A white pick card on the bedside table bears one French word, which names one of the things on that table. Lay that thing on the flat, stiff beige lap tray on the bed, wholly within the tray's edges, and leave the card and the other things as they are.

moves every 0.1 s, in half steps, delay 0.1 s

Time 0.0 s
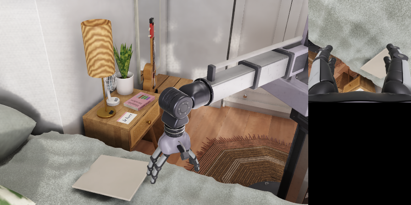C531 R512658413500600500406500467126t518426647i518574647m482574647r482426647e533597428

hold
R504500509498502499500
R512500526493504496500
R520498547488506493500
R526496564483508490500
R529494577477512489500
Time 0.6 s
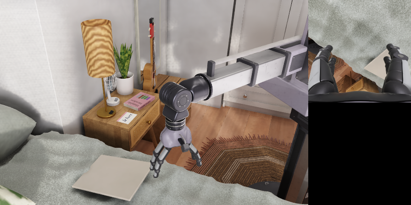C531 R516658420504600493405502470126t518426647i518574647m482574647r482426647e534597436

R531490593472516488500
R529486602470518489500
R524482607471520491500
R516480607471520493500
R507476607471522493500
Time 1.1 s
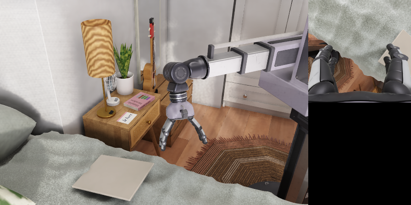C531 R523654446510593466401505485126t518426647i518574647m482574647r482426647e540597472

R500474609470524495500
R493472609473524498500
R489474606475524500500
R485474607477524499500
R479472608478524501500
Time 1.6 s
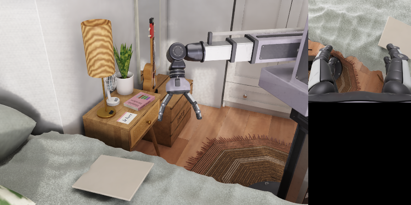C531 R521646475502581441400507506126t518426647i518574647m482574647r482426647e545597511

R476474605480522503500
R474474605481522505500
R474474605483522504500
R474476603484522504500
R472476604485520506500
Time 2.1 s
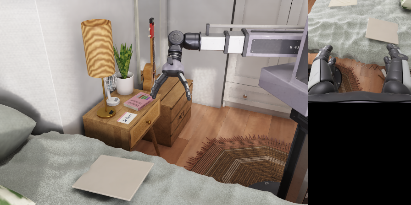C531 R514639504486568428404507526126t518426647i518574647m482574647r482426647e547597542

R471478602487520507500
R472478604487520507500
R474478603487518507500
R474480603489518507500
R474480603491518506500
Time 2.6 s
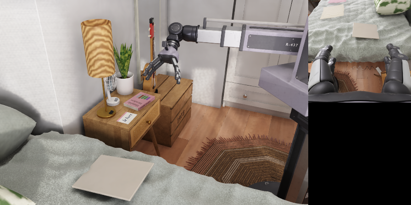C531 R506632532469557424409506542126t518426647i518574647m482574647r482426647e549597569

R474480607491518506500
R476482607491516506500
R477482602494514508500
R478482606494516508500
R480484604493516506500
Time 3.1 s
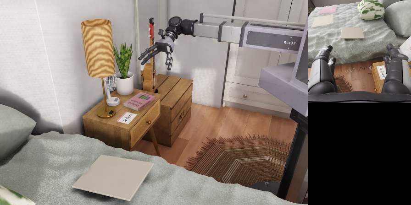C531 R499627562454549426416504555126t518426647i518574647m482574647r482426647e549597593

R480484606493514506500
R481486608496514507500
R484486605496512507500
R485488607498512507500
R486490602497512505500
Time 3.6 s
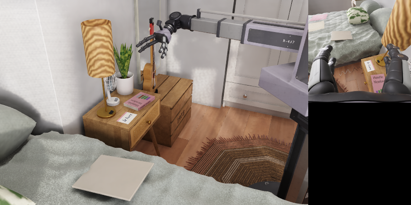C531 R494622591442542430424502565126t518426647i518574647m482574647r482426647e550597617

R489490591497512505500
R491492580499510504500
R493494572499508502500
R495496563500506502500
R496498552500506502500
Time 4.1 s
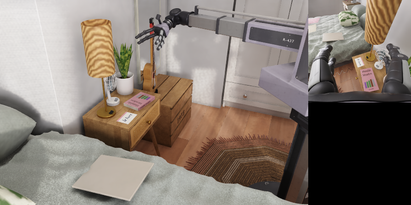C531 R491620614434538435430501572126t518426647i518574647m482574647r482426647e550597636

R497498540
R497498532
R498500519500502500500
hold
hold
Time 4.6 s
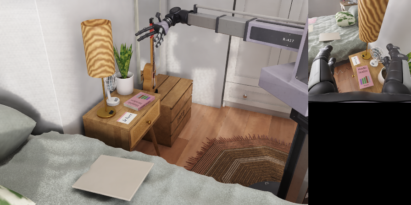C531 R490620623432537437432501573126t518426647i518574647m482574647r482426647e550597645

hold
hold
R500504500
R498512500e500512500
R498522500e500522500
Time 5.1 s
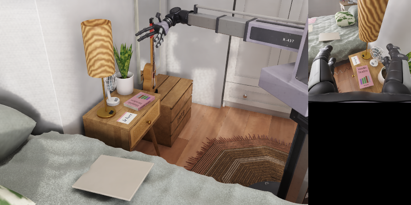C531 R490620623432537437432500574126t518426647i518574647m482574647r482426647e550597645

R500528500e500530500
R500536500e502536500
R500544500e500540500
R500552500e500544498
R500556500e500544498
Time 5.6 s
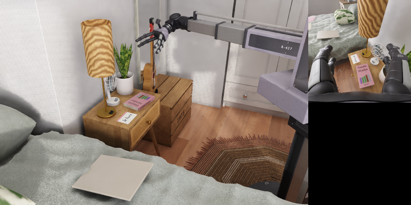C531 R490630623432538437432500574126t518426647i518574647m482574647r482426647e550605645

R500552500e500544498
R500550500499500502500e500544498
R500550500e500544498
R500550500e500544500
R500548500e500544500
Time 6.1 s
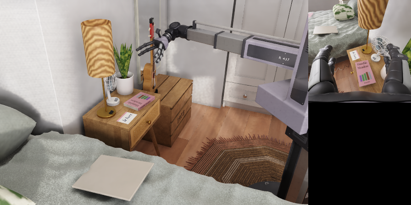C531 R490643623432539438432500574126t518426647i518574647m482574647r482426647e550618645

R500552500e500544500
R500552500e500544500
R500548500e500544500
R500546500e500544500
R500548500e500542500
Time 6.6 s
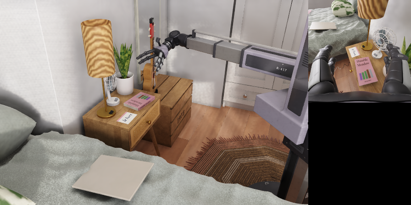C531 R490656623432539438432500574126t518426647i518574647m482574647r482426647e550631645

R500548500e500542500
R500550500e500544500
R500550500e500544500
R500548500e500542500
R500550500e500544500
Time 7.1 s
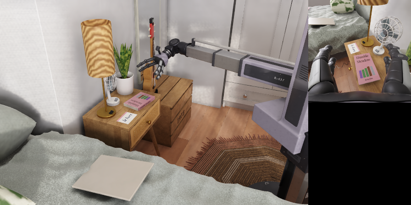C531 R490668623432539438432500574126t518426647i518574647m482574647r482426647e550643645

R500550500e500544500
R500548500e500544500
R500550500e500544500
R500548500e500544500
R500548500e500544500
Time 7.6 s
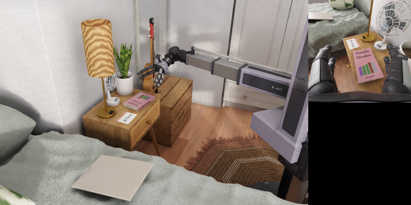C531 R490681623432539438432500574126t518426647i518574647m482574647r482426647e550656645

R500550500e500544500
R500550500e500542500
R500546500e500544500
R500540500e502544501
R500532500e502538501
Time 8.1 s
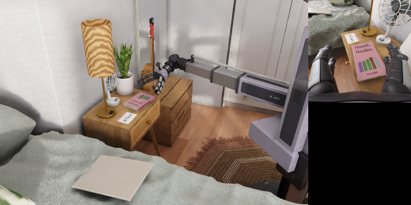C531 R490693623432538437432500574126t518426647i518574647m482574647r482426647e550668645

R500524500e502526501
R500512500e500512500
hold
hold
R498500500
R488504501502500500500
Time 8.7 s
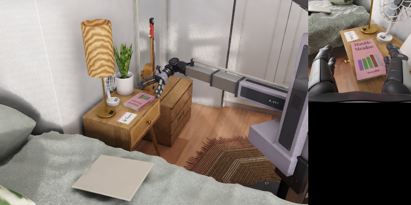C531 R490697623432537437432500574126t518426647i518574647m482574647r482426647e550674645

R476508502503500497500
R467516500505500495500
R460522495508500492500
R461526493510500489500
R465528492510502489500
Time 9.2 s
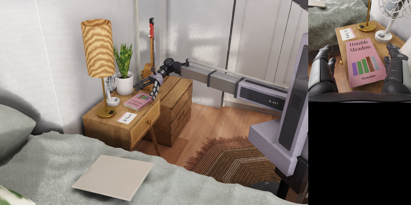C531 R482701623434544439432500573126t518426647i518574647m482574647r482426647e543674644

R470528489510502489500
R478528487510500489500
R485524489508500490500
R489518490508500492500
R494512493507500494500
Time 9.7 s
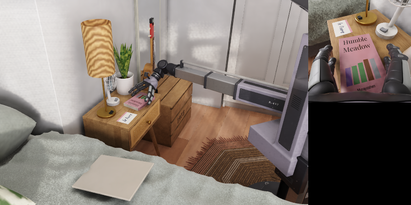C531 R476708620439555444433500574126t518426647i518574647m482574647r482426647e534674640

R497508495503500497500
hold
R498502500500500500500
hold
hold
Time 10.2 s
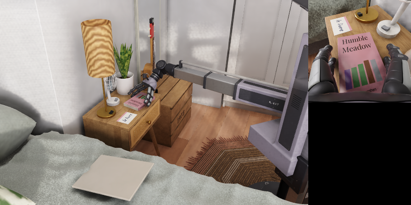C531 R475710619440558445432500574126t518426647i518574647m482574647r482426647e532674638

Rt500503500i500497500m500497500r500502500
Rt500508500i500492500m500492500r500508500
Rt500512500i500488500m500488500r500512500
Rt500510500i500489500m500489500r500511500
Rt500508500i500496500m500496500r500509500
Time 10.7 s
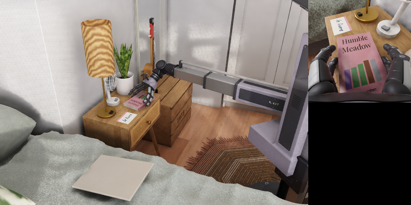C531 R475710619440558445432500574111t518436647i518564647m482564647r482436647e532674638

Rt500505500i500496500m500503500r500498500
Rt500498501i500495501m500494502r500506502
Rt500508502i500476501m500473502r500525502
Rt500524502i500456497m500451498r500547498
Rt500536499i500446489m500438490r500562491
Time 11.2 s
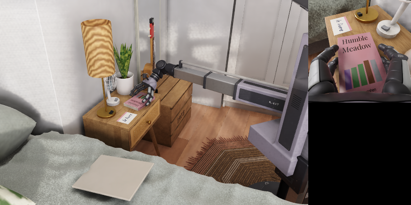C531 R475710619440558445432500574087t518445649i518547648m482561647r482438647e532674638

Rt500526498i500463490m500441491r500560491
Rt500480497i500536501m500497499r500505499
Ri500550506m500497499r500506499
Rm500496499r500507499
Rt500491499m500493500r500509500
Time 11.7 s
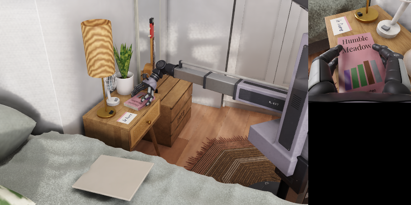C531 R475710619440558445432500574083t518448647i518547648m482562646r482437646e532674638

Rm500492501r500510501
Rm500491501r500511501
Rm500490502
Rm500489502r500512502
Rm500488502r500513502
Rm500487502r500514502
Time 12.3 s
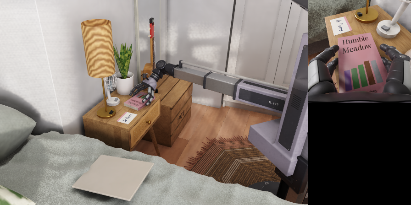C531 R475710619440558445432500574099t518443647i518557647m482562645r482438645e532674638

Rm500486502r500515502
Rm500485502
Rm500484503r500516502
R500494500m500483503r500517502
R500482500m500482503r500518502e500482500
R502466500m500481502r500519502e500468500
R502454500m500481502r500520502e502458500
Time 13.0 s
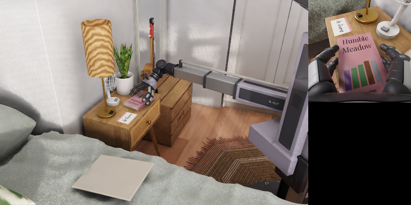C531 R475708619440558445432500574099t518443647i518557647m482562646r482438645e532672638

R500444500m500480502r500521503e502454501
R500444500m500479502r500522503e503456503
R500446500m500478502e502456501
R500450500r500523502e500458502
R500452500m500477502r500524502e500458500
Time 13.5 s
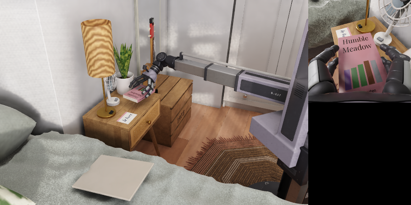C531 R475695619439556444432500574099t518443647i518557647m482561646r482438646e532660638

R500452500m500476501r500525501e500456500
R500452500m500475501r500526501e500456500
R500450500e500456502
R502450500m500474501r500527500e502456501
R502452501m500473501r500528500e500456500
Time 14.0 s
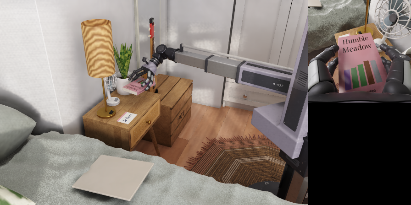C531 R475683619439557444432500574099t518443647i518557647m482561646r482438646e532648638

R500460502r500529500e498456499
R500472500m500472501e496466499
Rm500471501r500530500
Rr500531500
Rm500470501
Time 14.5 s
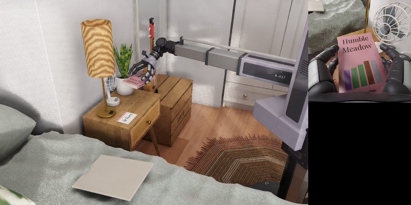C531 R475674619440558445432500574099t518443647i518557647m482561646r482439646e532638638

Rm500469500r500532499
Rm500468500r500533499
R500500498
R503500485m500467500r500534499
R507500468m500466500r500535499
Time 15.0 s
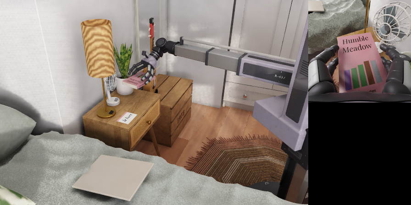C531 R475674619440558445432500574099t518443647i518557647m482561646r482439646e532639638

R510500448500498500500
R512500431m500465499r500536499
R515500418500496500500m500464499r500537499
R514500406
R512500398500496500500m500463499r500538499
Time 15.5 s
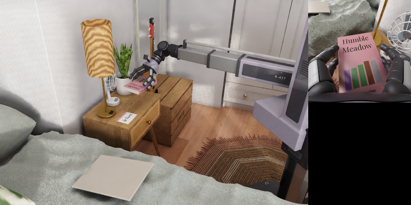C531 R478674601441558444431500572099t518443647i518557647m482561646r482439646e535639624

R511500394500496500500m500462499r500539499
R509500393500496500500r500539498
R507500393500496500500m500461498r500540498
R504500396500496500500
R502500397500496500500m500460498r500541498
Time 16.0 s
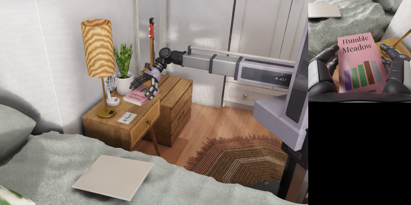C531 R480675572443558442428500570099t518443647i518557647m482561646r482439646e538639599

R501500393500496500500
R498500391500496500500m500459498r500542498
R495500394500496500500
R492500397500496500500r500543498
R489500396500496500500m500458498
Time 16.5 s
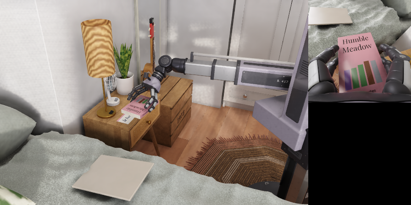C531 R480675542445559440426499567099t518443647i518557647m482561646r482439646e538639574

R489500394500496498500r500544498
R487500394m500457498
R483500395497496497500r500545498
R481502396497496495500
R478502400496496493500m500456498
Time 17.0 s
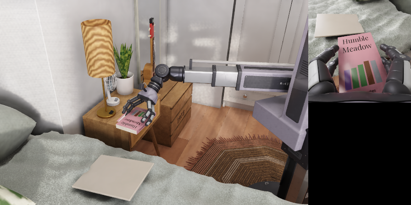C531 R476675513449559438424502565099t518443647i518557647m482561646r482439646e533639550

R477502397496496493500r500545497
R474502399496496493500m500455497
R473500397496496493500
R470500400496496493500
R468500401496496491500
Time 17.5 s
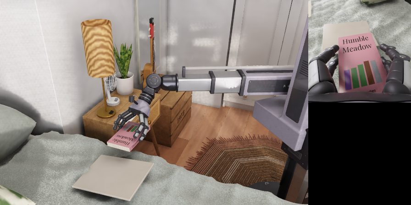C531 R469676485455561435422509562099t518443647i518557647m482561646r482439646e523639528

R468500403496496493500
R471498412497498495500
R471498423497498497500
R473498430497498497500
R477498438
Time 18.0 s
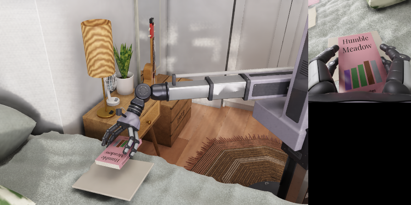C531 R461676461460561431421516560099t518443647i518557647m482561646r482439646e511639508

R480498449500498498500
R482498459
R487498470500498500500
R490498478
R495500487
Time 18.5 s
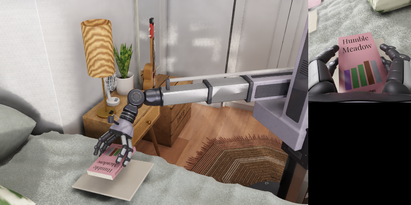C531 R456676449462561431421517558099t518443647i518557647m482561646r482439646e504638497

hold
hold
hold
R500506502e499508502
R500518502e499520502
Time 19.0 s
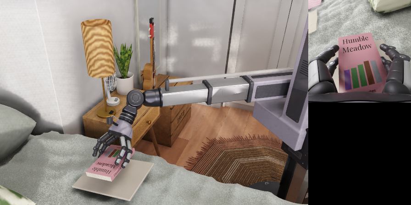C531 R456676448462561431421517558099t518443647i518557647m482561646r482439646e504638495

R500534500e498534500
R500542500e498542500
R500540500e498540500
R500524500e498526500
hold
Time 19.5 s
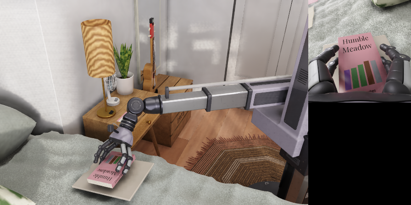C531 R456685448462561430421517558099t518443647i518557647m482561646r482439646e504647495

hold
hold
hold
hold
hold
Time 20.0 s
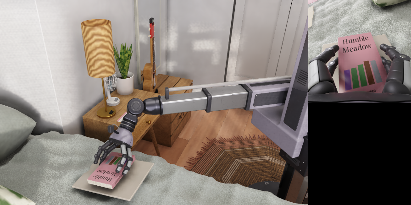C531 R456685448462561430421517558099t518443647i518557647m482561646r482439646e504648495

R500502500
R500504500
R500504500
R500506502
R500506502
R500508500e500508502
R500508500e500510500
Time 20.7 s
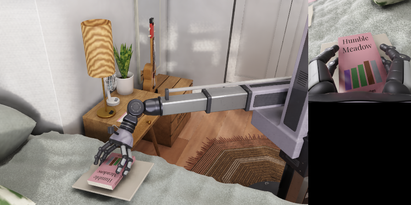C531 R455687448462561431421517558099t518443647i518557647m482561646r482439646e504649495

R500508500e500510502
R500508500e500508502
R502510500e500510500
R502510500e500510502
R500508500e499510502
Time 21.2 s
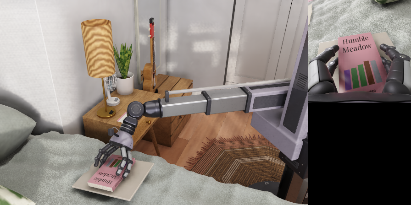C531 R456689448462561430421517558099t518443647i518557647m482561646r482439646e504652495

R500510500e499510502
R500500500e500500500
hold
hold
hold
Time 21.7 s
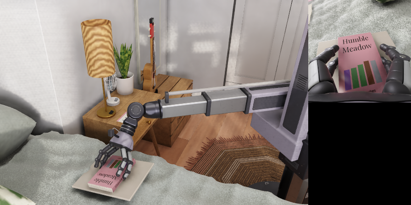C531 R456690448462561430421517558099t518443647i518557647m482561646r482439646e504652495

hold
Rt500498500i500502500m500457498r500543498
Rt500493500i500508500m500462502r500538502
Rt500487500i500513500m500469506r500532506
Rt500487500i500514500m500475508r500526508
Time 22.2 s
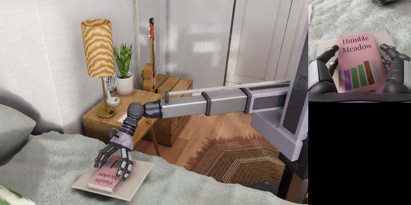C531 R456690448462561430421517558104t518440647i518560647m482561646r482439646e504653495

Rt500491500m500479508r500523508
Ri500504500m500481506r500521506
Rm500483505r500519505
Rm500485504r500518504
Rm500487503r500516503
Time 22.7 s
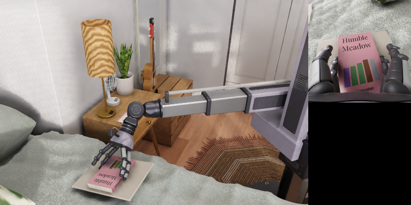C531 R456690448462561430420516558126t518426647i518574647m482564651r482436651e503652496

Rm500488503r500514503
Rm500490502r500511502
Rm500492502r500509502
Rm500494501r500507501
Rm500496501r500505501
R501500496m500497500r500503500
R501500498498500500500m500499500r500502500
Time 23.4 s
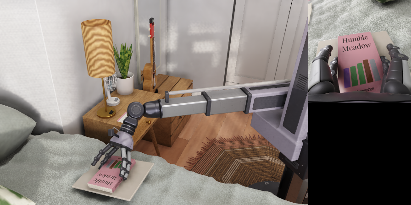C531 R456690448462561430420517558126t518426647i518574647m482565650r482436650e503653496

Rm500501499r500500499
Rm500502499r500497499
R502498500m500503499r500496498
Rm500504499r500494498
R500498502498502500500m500504499r500493498
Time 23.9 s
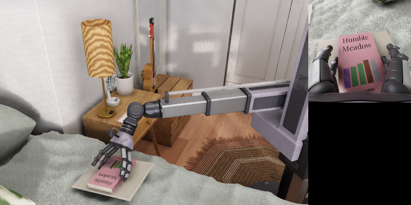C531 R456690448462561430420517558126t518426647i518574647m482568649r482434649e504653496

R501494504497502503500m500504498r500494498
R503490505495500505500m500504499
R506484509494498508500m500503499
R512476514491500513500
R525468525488504517500
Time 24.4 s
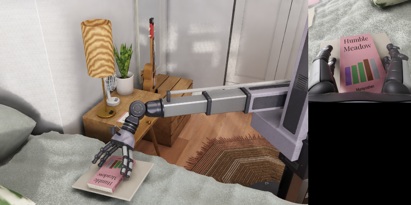C531 R456687449460557428420516557126t518426647i518574647m482574647r482427647e506653498

R540460538486506520500
R553458549487510522500
R563462555489514521500
R564470552492514518500
R562476553496514515500
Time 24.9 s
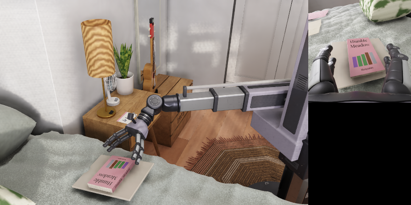C531 R468677460446540426422509562126t518426647i518574647m482574647r482426646e526653509

R554484546499512513500
R551490539500512508500
R543494533499510506500
R536496528501508504500
R528498522501506504500
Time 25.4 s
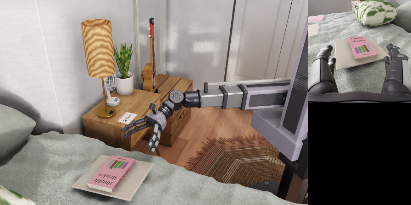C531 R482673472434533433429502570126t518426647i518574647m482574647r482426646e548653516

R522498515500504502500
R513500511500504502500
R505500505
hold
hold
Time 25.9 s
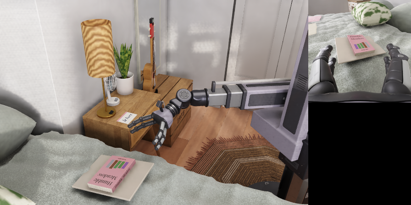C531 R487672476430532436432500573126t518426647i518574647m482574647r482426646e555653518

hold
hold
hold
hold
hold
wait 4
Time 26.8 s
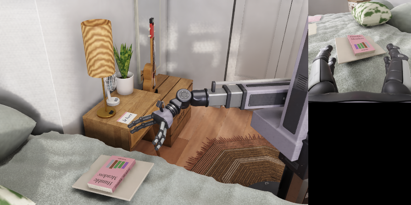C531 R487672476431532436432500573126t518426647i518574647m482574647r482426646e555653518

hold
hold
hold
hold
